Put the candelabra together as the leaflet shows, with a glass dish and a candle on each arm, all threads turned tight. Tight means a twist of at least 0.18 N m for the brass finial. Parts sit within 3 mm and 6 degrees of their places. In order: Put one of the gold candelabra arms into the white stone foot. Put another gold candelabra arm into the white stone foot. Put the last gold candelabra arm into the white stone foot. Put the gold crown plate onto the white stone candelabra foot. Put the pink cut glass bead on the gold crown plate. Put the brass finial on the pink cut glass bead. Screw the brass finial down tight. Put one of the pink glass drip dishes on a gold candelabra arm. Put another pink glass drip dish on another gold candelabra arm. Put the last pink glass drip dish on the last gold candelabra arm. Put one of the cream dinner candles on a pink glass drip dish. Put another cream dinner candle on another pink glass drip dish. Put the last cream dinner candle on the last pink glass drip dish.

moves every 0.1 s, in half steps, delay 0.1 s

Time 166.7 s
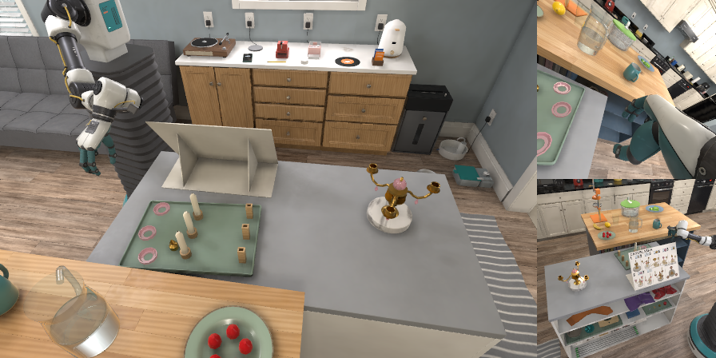C541 R369645431495599488462487408050t515514624i524580626m506579625r490540566l479539559e325628513

B497455536
B497453538
B498451538
B498450539
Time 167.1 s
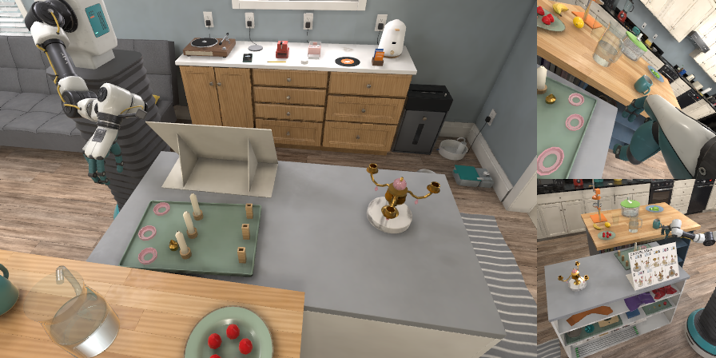C541 R379645420496599487472487405050t515514624i524580626m506579625r490540566l479539559e328628497

B497449540
B497451539
B497452538
B497452537
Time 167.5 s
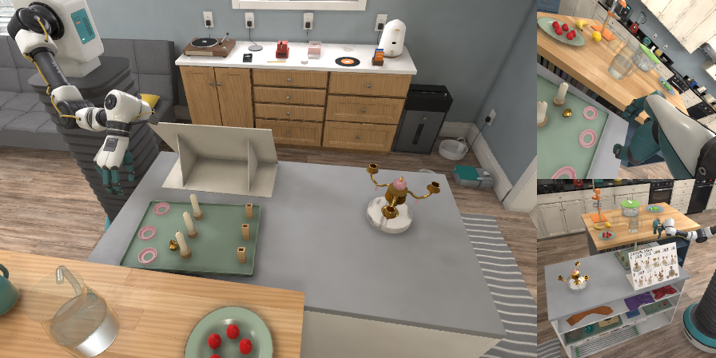C541 R393645410498599487484487402050t515514624i524580626m506579625r490540566l479539559e332628480

B498454536
B498457534
B498460532
B497463529
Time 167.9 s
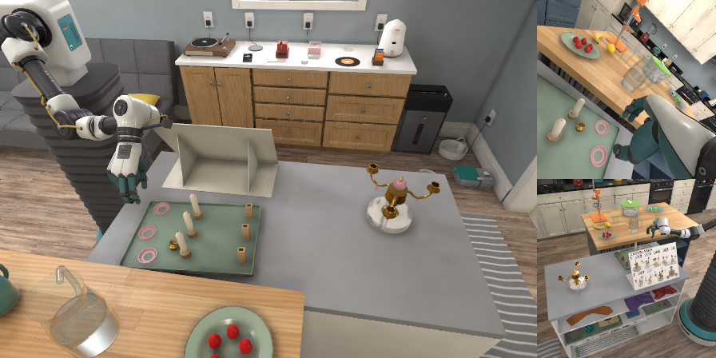C541 R406645402499599487494487401050t515514624i524580626m506579625r490540566l479539559e338628465

B498466527
B498470524
B498474520
B498479516
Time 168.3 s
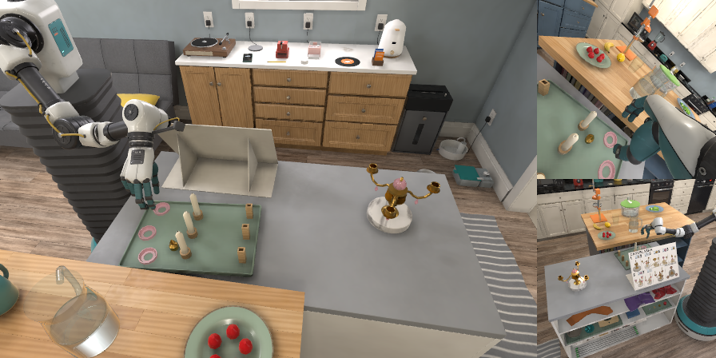C541 R415645397500599487501487401050t515514624i524580626m506579625r490540566l479539559e344628454

B499484512
B499489509
hold
hold
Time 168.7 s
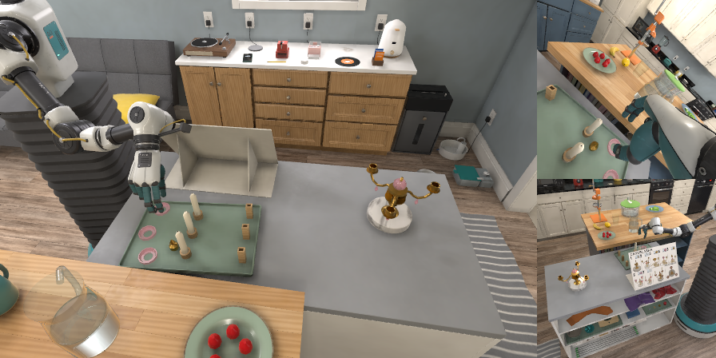C541 R422645394501599487506487401050t515514624i524580626m506579625r490540566l479539559e347628449

hold
hold
hold
hold
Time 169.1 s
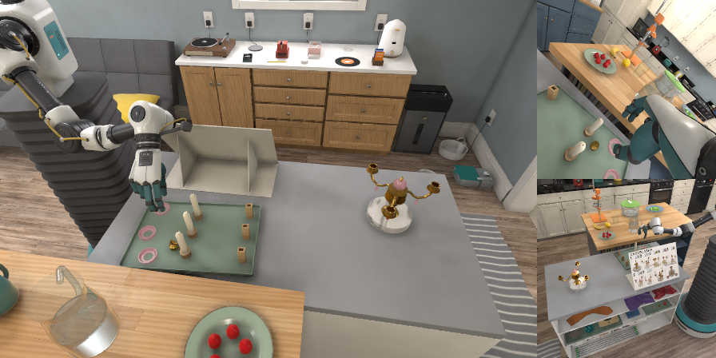C541 R422645395501599486506486401050t515514624i524580626m506579625r490540566l479539559e347628449

hold
hold
hold
R496512501503500500500t500504500i500495500m500496500
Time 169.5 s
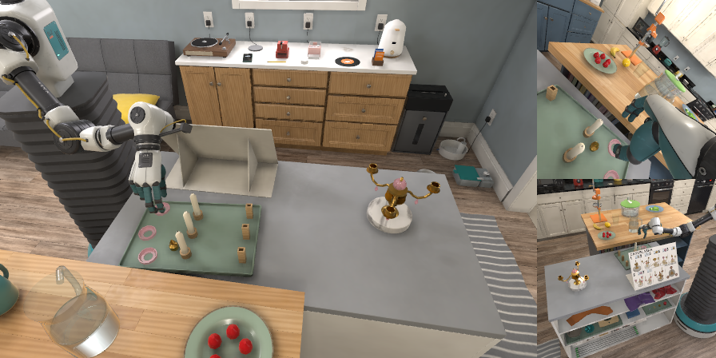C541 R422645394501599487506487401050t515514624i524580626m506579625r490540566l479539559e347628449

R494532497t501510499i499495499m500496499r500500499
R493556493507500501500t500504500i500496500m500497500r500500501
R494572492511500500500t501511498i499494499m500495499r500500499l500500499
R493586487511500500500t500498500i500501500m500501500r500500501l500500501
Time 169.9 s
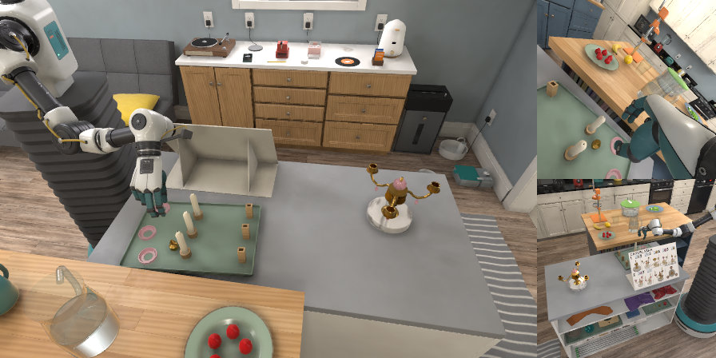C541 R421652394500599489506489401040t515521624i523575625m506576625r490540566l479539559e345629448

R491594489511502500500i500501500m500500501
R491588492510500499500t499494501l500500501
R494574494507500499500
R494556497504500499500
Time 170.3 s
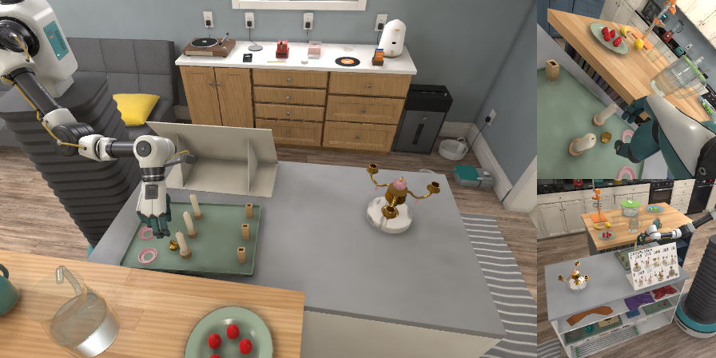C541 R420670391500600498506498400041t515519624i524575625m506575625r490540566l479539560e343630448

R497538500
R497518503500500500500
hold
hold
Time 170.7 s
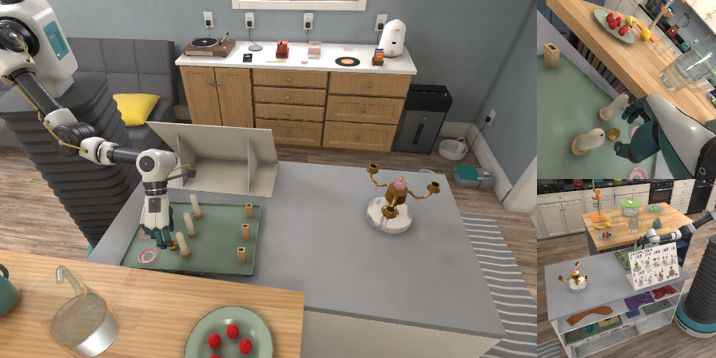C541 R420680391500600500506500400042t515518624i524575625m506575626r490540566l478539560e344631450

hold
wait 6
R499510501
R499524501
R497536503
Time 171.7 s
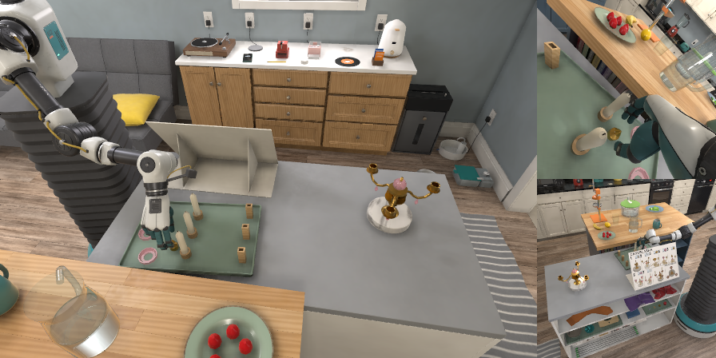C541 R420682391500600500506500400042t515518624i524575625m506575626r490540566l478539560e344631450

R499534501
R499532501
R499524501
R497514503
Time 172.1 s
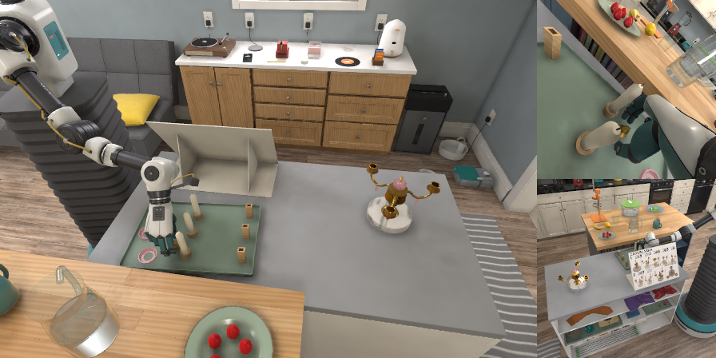C541 R420689391500600500506500400042t515518624i524575625m506575626r490540566l478539560e346631452

hold
hold
R497494503
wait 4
R499494501
hold
hold
R497496500
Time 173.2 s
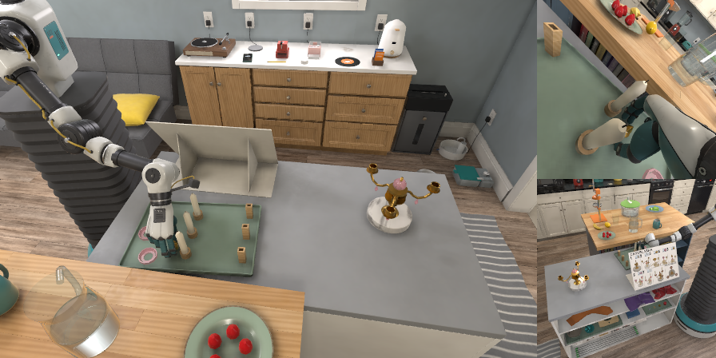C541 R420690391500600500506500400042t515518624i524575625m506575626r490540566l478539560e346631453

hold
hold
Rt500512500i500489500m500487499
hold
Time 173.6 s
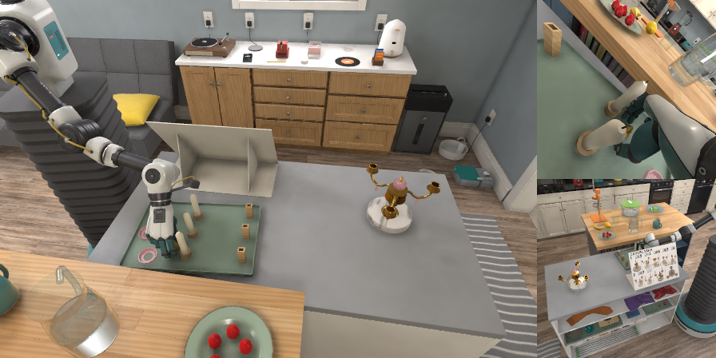C541 R420690390500600500506500400041t515518624i524575625m506575626r490540566l478539560e347630453

Rt500512500i500488500m500487500
Rt500500501i500495500m500495500
Rt500499500m500499500
R497496503t501508498i499498499m500496498r500500499l501500499
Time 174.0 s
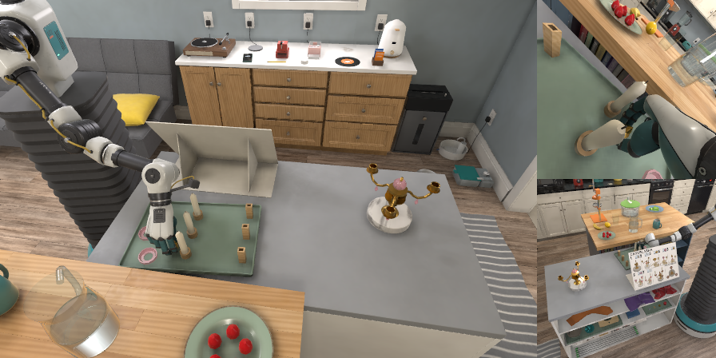C541 R420690390500600500506500400022t515526625i524563626m506564626r490540566l478539560e347630453

Rt501517495i499494498m499494497r500500497l501500497
Rt502522493i499492497m499491496
Rt501520494r500500497l501500497
Rt501520494i499490497m500489496r500500497l501500497
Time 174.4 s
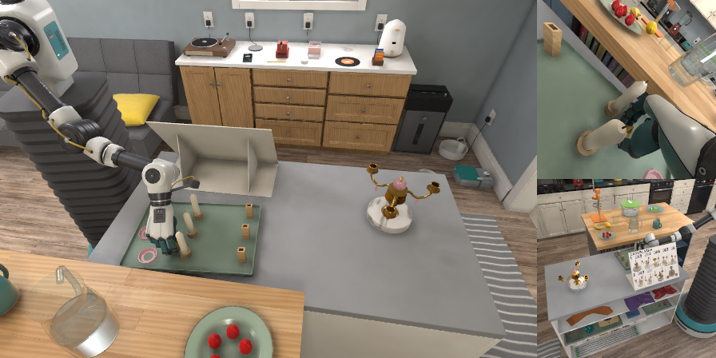C541 R420690391500600500506500400019t515529624i524563625m506564625r490540564l479539558e347630453

Rr500500497
Rt501513496i499494498m500492497r500500497l500500498
Rt501514496r500500497l500500498
R497492503l500500498
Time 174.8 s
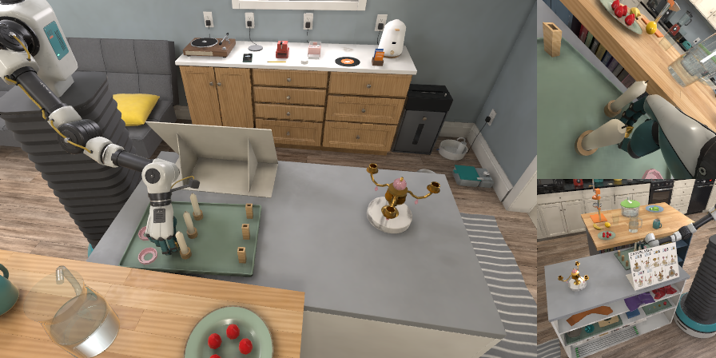C541 R420690390500600500506500400019t515529624i524562625m506563626r490540561l479539555e347630453

R497476503r500501497l500501498
R494458503500498500500
R486450509500490500500
R472452517500480500500t501515496m500491497r500501499l500501499
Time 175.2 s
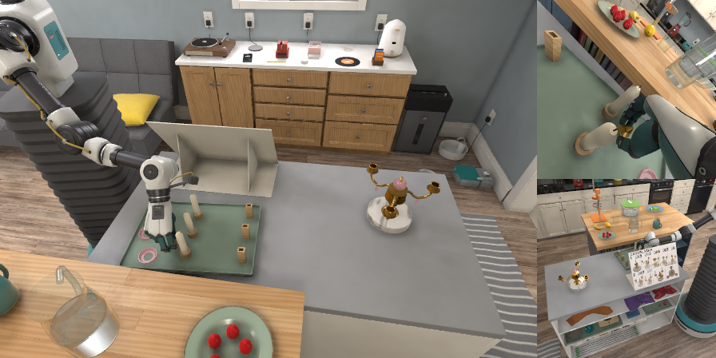C541 R420686391500600500507500400019t515528624i524562625m506563626r490540557l479540552e345631452

R461452526500472500500t501517495i498493498m500490496
R455450531500466500500t501519494i498492498r500501499l500501499
R455450534500462500500t502520494m500489495r499501499l500501499
R459450536500460500500
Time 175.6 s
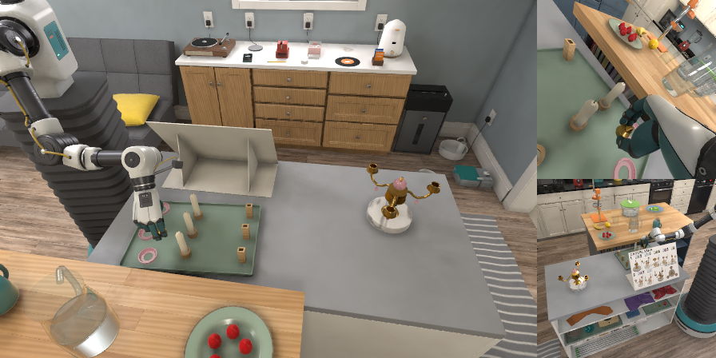C541 R412677396500600499527499404019t515529624i523562625m506563626r490541557l478541551e330637444

R468450536501460501500i499491497m499489495r499502499
R478450537503460500500
R489452540503462500500
R499452544501462501500
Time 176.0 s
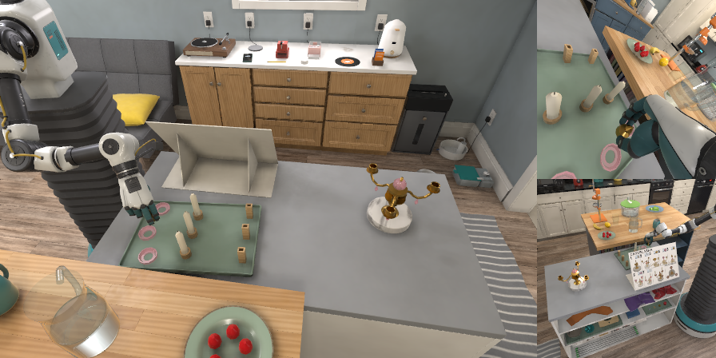C541 R406667402501600499552499415019t515529624i524562625m506563625r489543556l478542551e314634433

R510450547500460500500
R520450545500462500500
R524452544500462500500
R529454542501464501500
